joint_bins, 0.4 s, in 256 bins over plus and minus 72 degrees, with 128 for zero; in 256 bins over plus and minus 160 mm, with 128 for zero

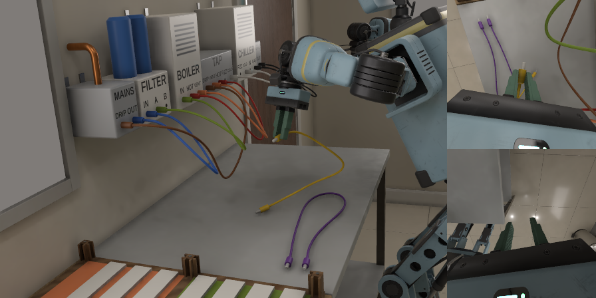R joints 137 77 -98 129 -78 96 -152, 368 -342 230, 0 1 -100, 43 -90 -1, 35. L joints 88 108 -47 140 89 -100 109, 285 487 251, 9 33 -94, 97 -25 0, 15. Torso joints 410. Base. Camera -355 1685 613, 55 -79 -28, -83 -55 -7

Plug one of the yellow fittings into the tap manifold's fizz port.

128 128 128 128 128 128 128 82 132 90 150 127 141 105 111 1 128 128 128 128
